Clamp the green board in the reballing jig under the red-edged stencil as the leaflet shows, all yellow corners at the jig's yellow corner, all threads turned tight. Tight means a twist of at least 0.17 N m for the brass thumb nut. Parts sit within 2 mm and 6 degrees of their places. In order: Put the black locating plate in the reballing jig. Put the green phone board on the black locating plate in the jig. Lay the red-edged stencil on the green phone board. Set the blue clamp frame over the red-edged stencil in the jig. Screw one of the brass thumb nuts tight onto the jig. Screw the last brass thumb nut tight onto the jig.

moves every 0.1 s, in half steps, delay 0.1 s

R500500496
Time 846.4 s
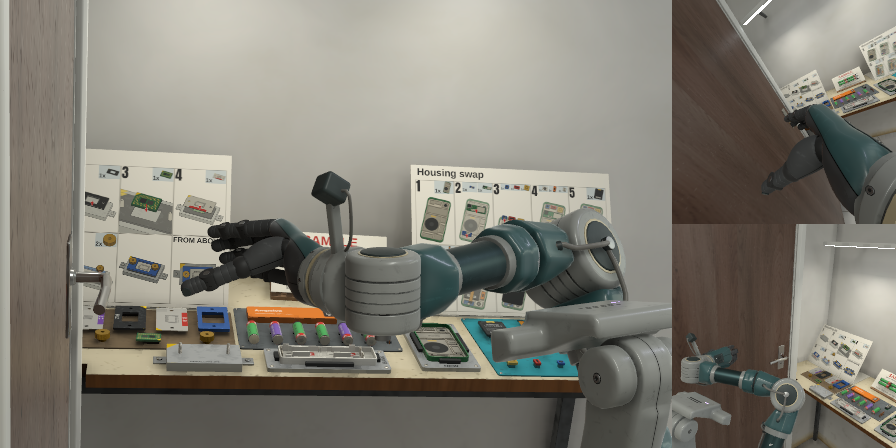C517 R474592513406530516512486598096t515488623i521606624m504606625r487607622l472604602e574592537

R500498496
R500492496e500492500
R500484496e500484500
R500476496e500476502
R500470496e498470502
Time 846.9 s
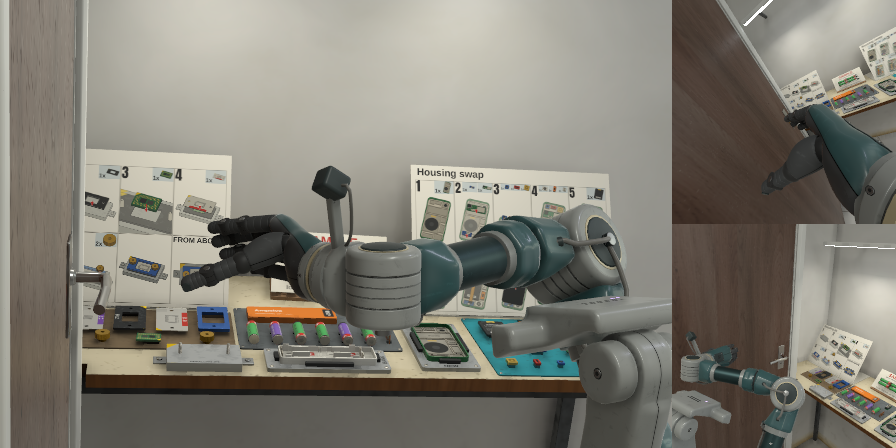C517 R474590513406530516512486598096t515488623i521606624m504606625r487607622l472604602e574589537

R500462498e500462502
R500456498e500458500
R500448496e500456500
R500446496e500456498
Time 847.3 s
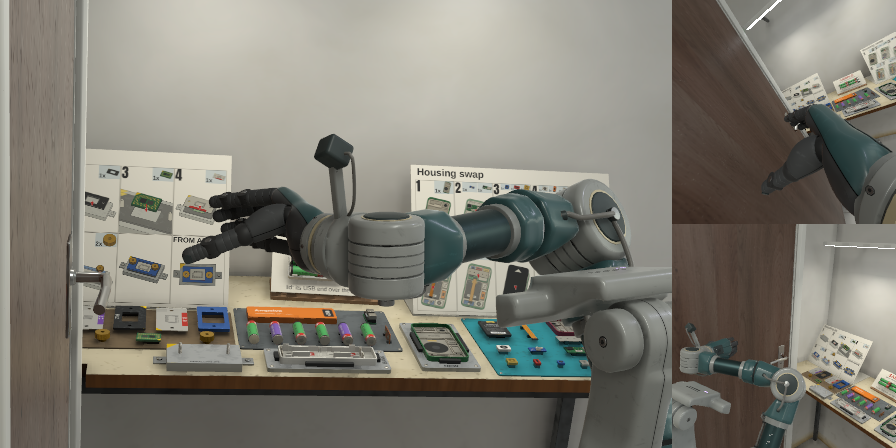C517 R474581513406530516512486598096t515488623i521606624m504606625r487607622l472604602e574580537

R500452496e500458500
R500458496e500460500
R500460496e500460500
R500458496e500460500
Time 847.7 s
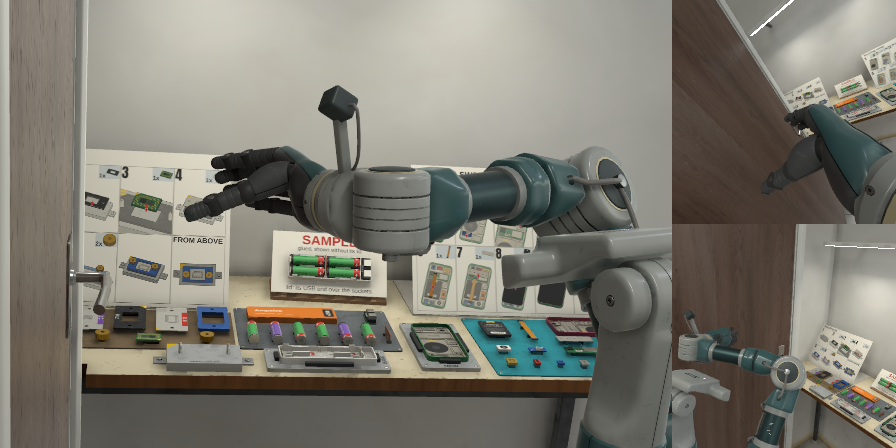C517 R474571513406530516512486598096t515488623i521606624m504606625r487607622l472604602e574571536

R500460496e500460502
R500460496e500460502
R500460498e500460502
R500458496e500460502
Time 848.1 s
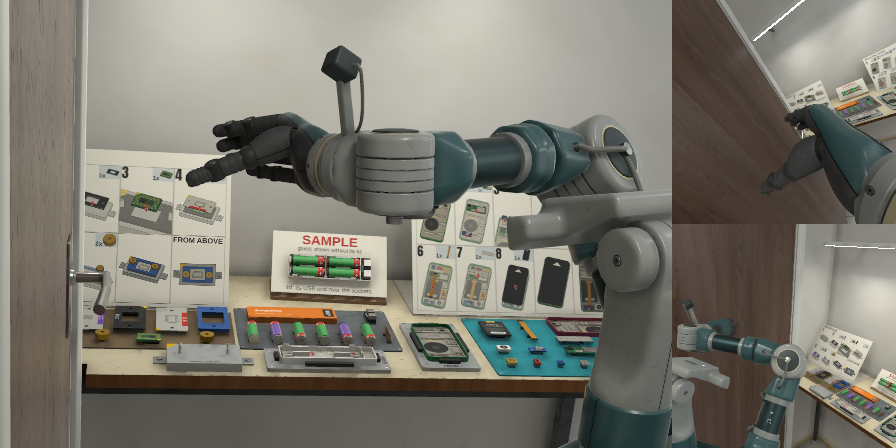C517 R474562513406530516512486598096t515488623i521606624m504606625r487607622l472604602e574562536

R500458496e500460502
R500460496e500460502
R500460496e500460502
R500458496e500460500
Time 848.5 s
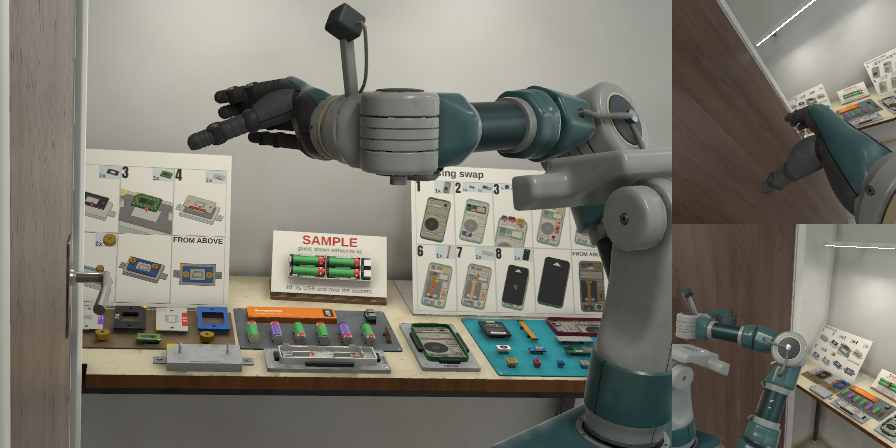C517 R474553513406530516512486598096t515488623i521606624m504606625r487607622l472604602e574553536

R500458496e500460500
R500460496e500460502
R500460496e498460502
R500458496e500460502
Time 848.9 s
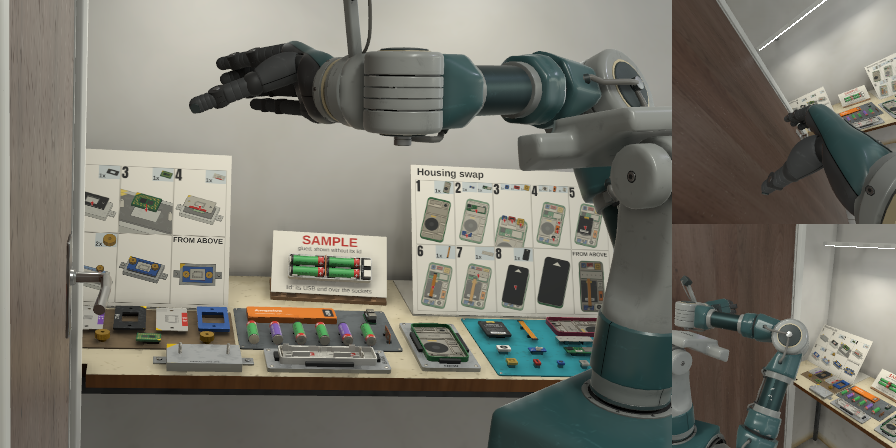C517 R474544513406530516512486598096t515488623i521606624m504606625r487607622l472604602e574545536

R500458496e500460500
R500458496e500460500
R500460496e500460502
R500460496e498460502
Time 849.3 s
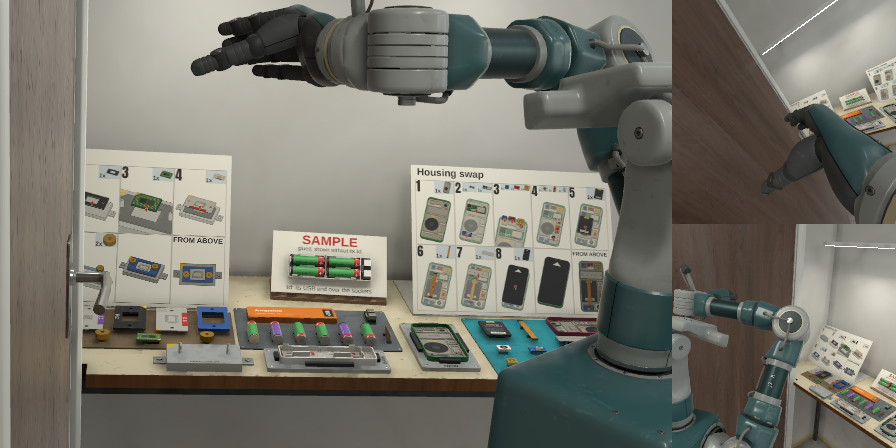C517 R474535513406530516512486598096t515488623i521606624m504606625r487607622l472604602e574536536

R500460496e498460502
R500458496e500458500
R500456496e500458500
R502456496e500458500
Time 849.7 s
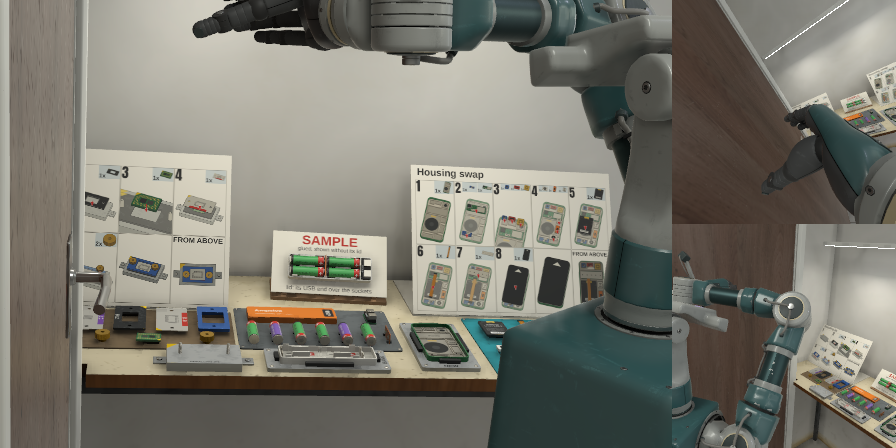C517 R474526513406530516512486598096t515488623i521606624m504606625r487607622l472604602e574527536

R502458496e500460502
R500460496e498460502
R500460496e498460500
R500462494e498460500
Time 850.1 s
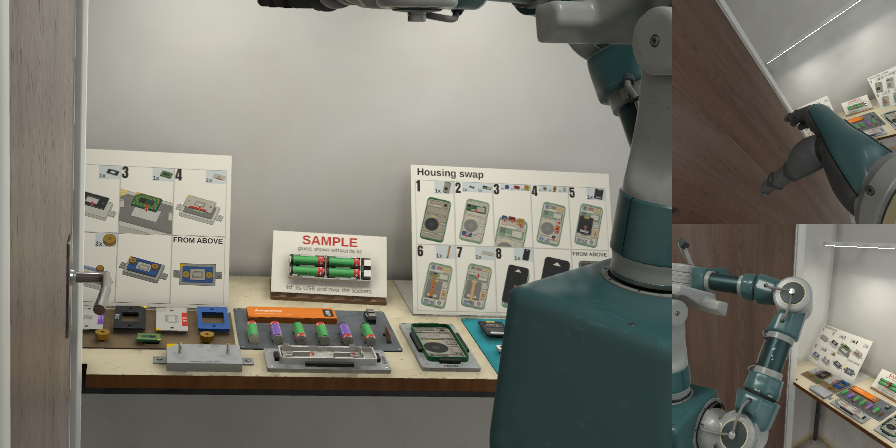C517 R474517513406530516512486598096t515488623i521606624m504606625r487607622l472604602e574518537

R500466494e498462502
R500474496e498466504
R500482496e498478502
R500490496e500490500
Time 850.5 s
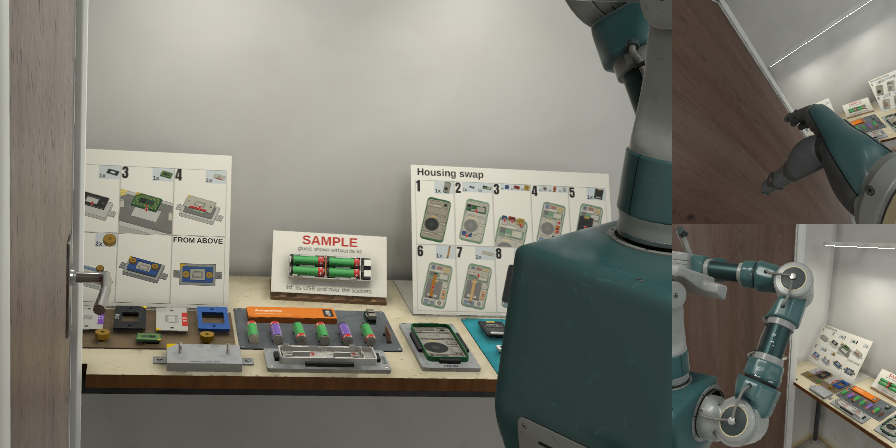C517 R474511513406530516512486598096t515488623i521606624m504606625r487607622l472604602e574511537

hold
hold
R500498496
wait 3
R498504496498498498500
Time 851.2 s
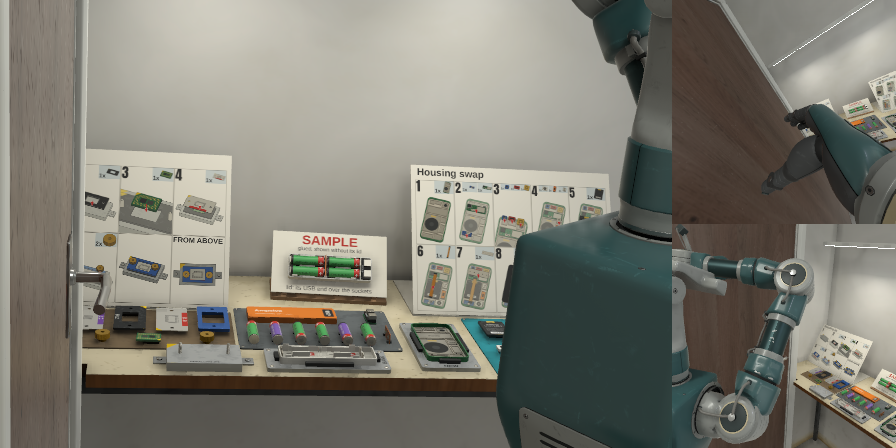C517 R474510513406530516512486598096t515488623i521606624m504606625r487607622l472604602e574510537

R496516498494496496500
R494528502488494492500e502508514
R494540502482492490500e506510518
R494550500476488487500e507514524
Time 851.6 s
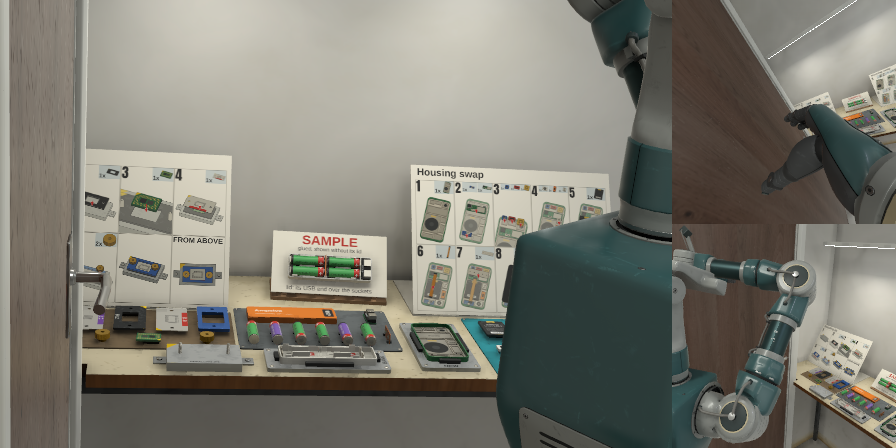C517 R473516514407536509507494600096t515488623i521606624m504606625r487607622l472604602e574512540

R496560498470486485500e507520530
R496568496464484483500e509524534
R500574492458482483500e511530538
R506580486452482481500e513534542
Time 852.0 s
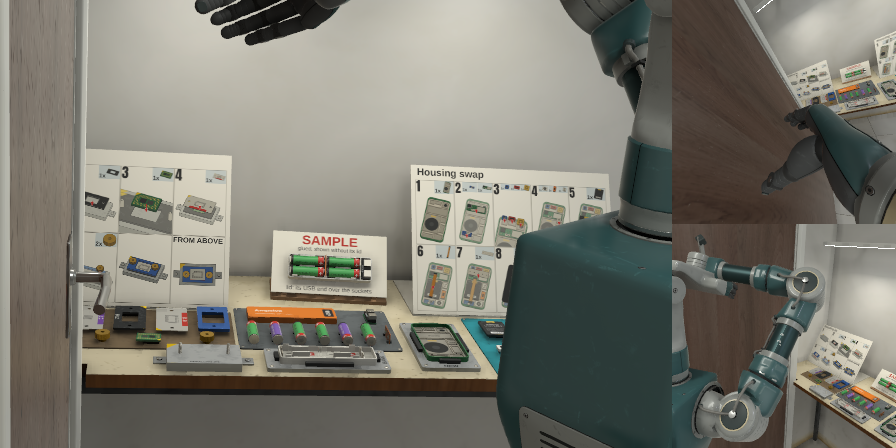C517 R472531513412546487496520598096t515488623i521606624m504606625r487607622l472604602e576517547

R511580478444482481500e517538544
R515576470438482481500e519542546
R521570464432482482500e521546548
R527560461426484484500e525550547
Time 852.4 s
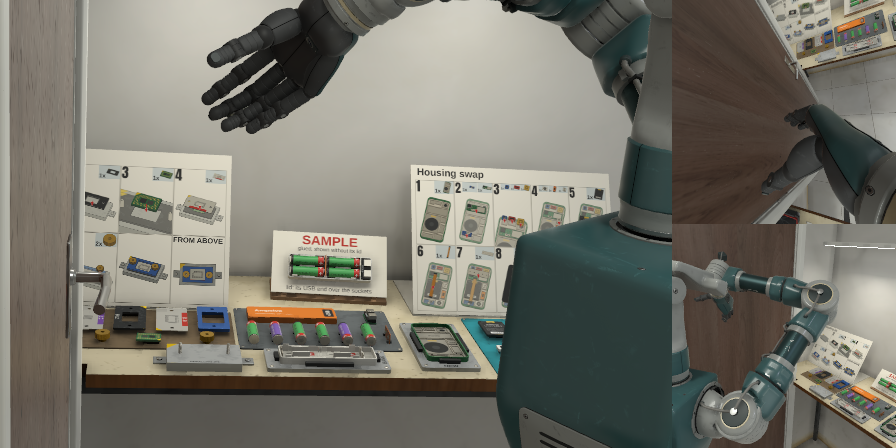C517 R476548506422543454490563577096t515488623i521606624m504606625r487607622l472604602e580526556

R531548459418488484500e529556547
R531534461414494486500e531560545
R529516465410500486500e535562543
R527500475406504486500e539564541
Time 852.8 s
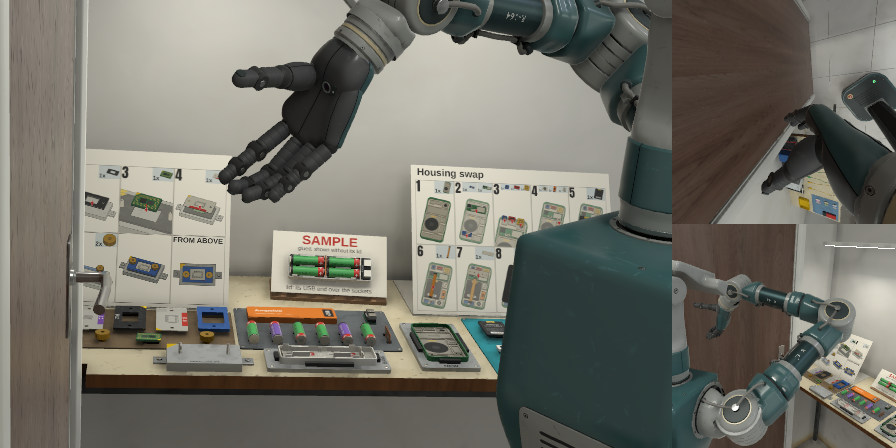C517 R483554498428513432495597524096t515488623i521606624m504606625r487607622l472604602e587537565

R522488492402510486500e543568539
R516480512400518486500e547570535
R509478534400524484500e549570529
R503482556402530482500e551570523
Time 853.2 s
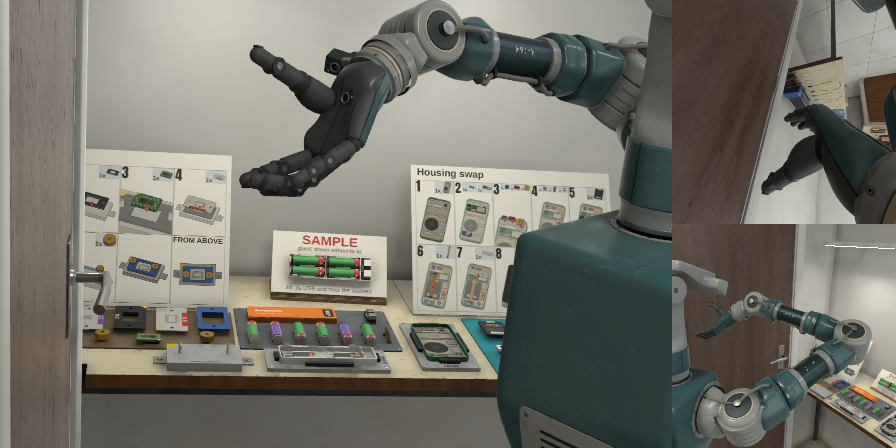C517 R486549501419474447504587451096t515488623i521606624m504606625r487607622l472604602e597551572

R498492576404536480500e556568519
R496508592405540476500e556564513
R496530604409544472500e558562509
R501552612413548468500e556560503
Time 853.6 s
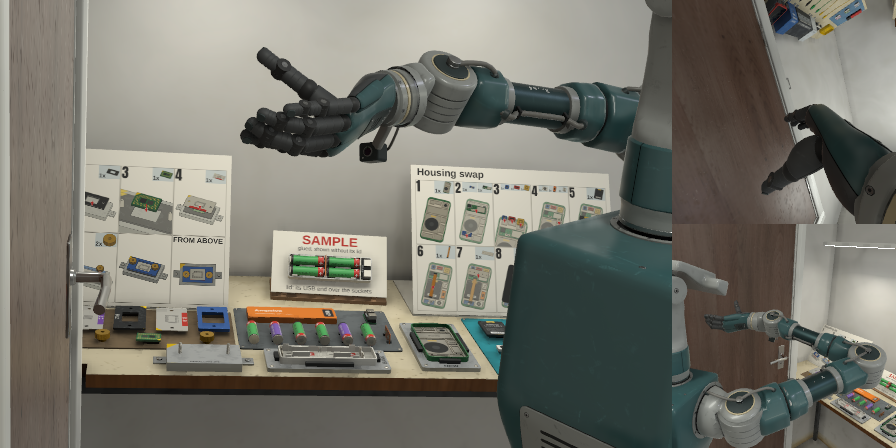C517 R485550523405469496493535406096t515488623i521606624m504606625r487607622l472604602e609563575

R509572614417548466500e562554499
R518590608421548464500
R530608597427548460500
R540620583431544458500e558532487
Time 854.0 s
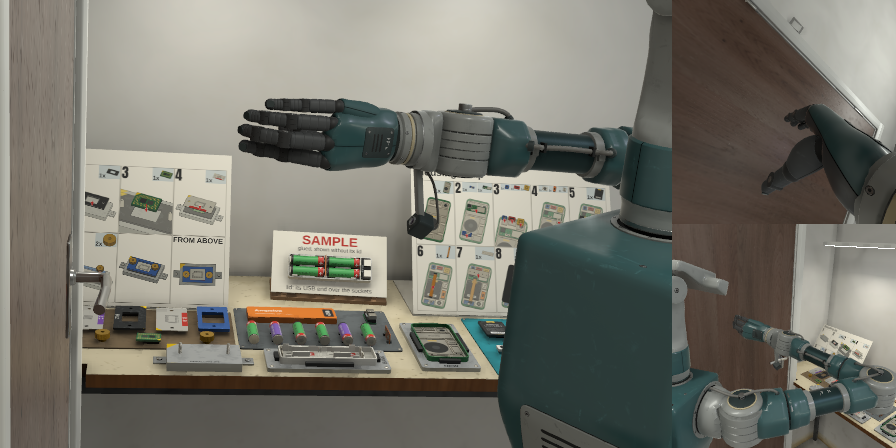C517 R488571549408507539460484410096t515488623i521606624m504606625r487607622l472604602e621573574

R550624567435542455500e552530485
R559626551441538455500e550526483
R565622533447534457500e550516483
R568614516451532457500e544512483
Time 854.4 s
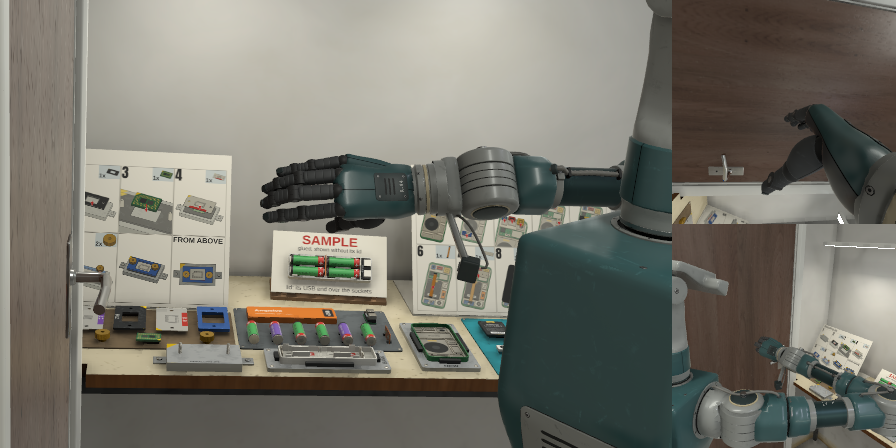C517 R502600562431554548430466438096t515488623i521606624m504606625r487607622l472604602e632579571

R570602504455528459500e540510483
R568590494459524463500e536508483
R564578489465520467500e534506485
R558566485471516471500e526506485
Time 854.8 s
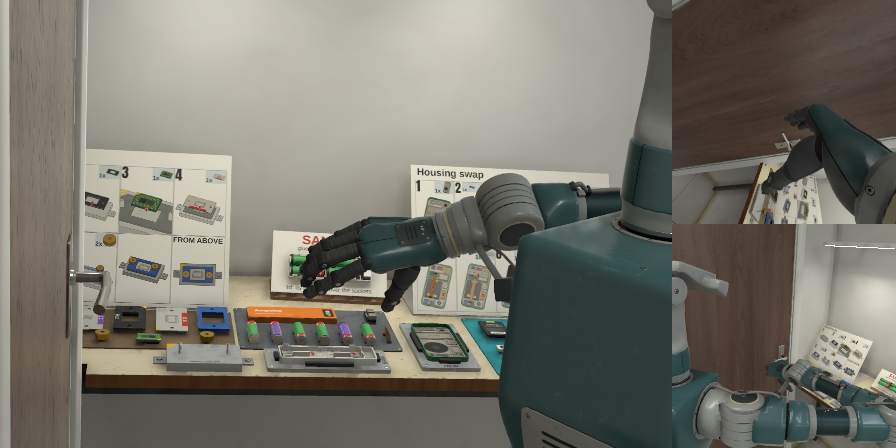C517 R517622562459583537411473462096t515488623i521606624m504606625r487607622l472604602e639581567

R548550483475512477500
R540538483480510480500
R530528485486508484500
R518516488492504490500
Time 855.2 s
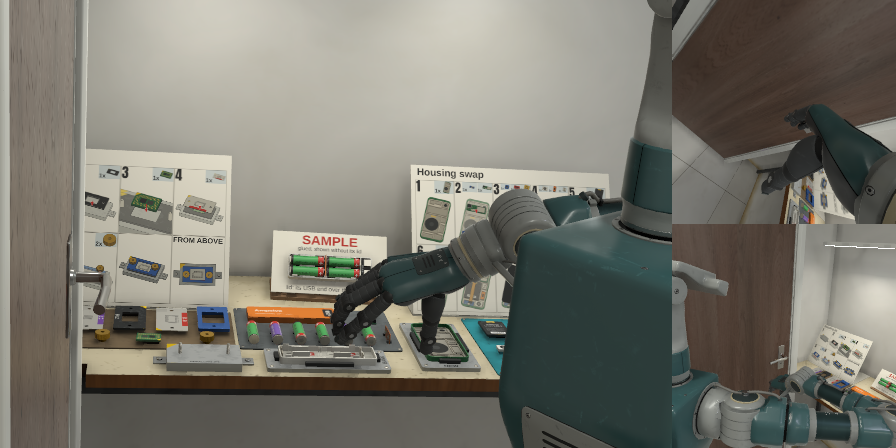C517 R527631559474593526406482473096t515488623i521606624m504606625r487607622l472604602e643582565

R508506492496502496500
hold
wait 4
R498498494
hold
